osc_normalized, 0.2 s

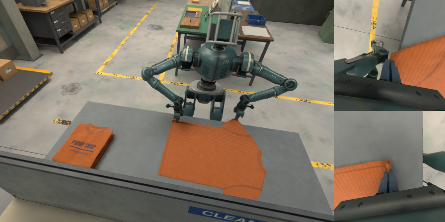R 318 -224 826, -2 0 -100, -100 1 2, 2. L 200 254 832, -1 -1 -100, 100 -2 -1, 3. Base. Camera 1317 -161 1906, -71 -10 -70, -17 98 3

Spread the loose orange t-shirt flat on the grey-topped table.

[0.000, 0.000, 0.000, 0.000, 0.000, 0.000, 0.99, 0.000, 0.000, 0.000, 0.000, 0.000, 0.000, 0.93, -0.329, 0.006, 0.000]
